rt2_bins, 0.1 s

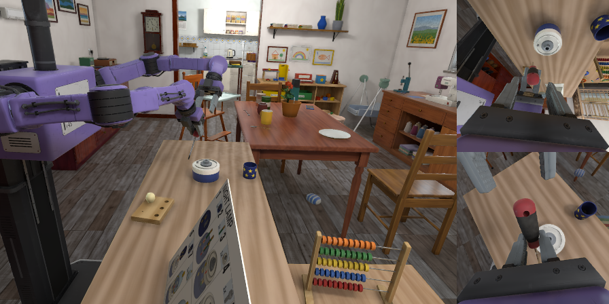R 509 167 975, 20 53 -82, 94 -35 0, 27. L 533 233 1055, -21 -57 -79, 94 -34 0, 56. Base. Camera 643 -925 1328, 0 93 -37, 100 2 5

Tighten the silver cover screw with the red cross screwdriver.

0 128 128 128 128 128 128 208 127 124 122 128 128 128 125 128 128 128
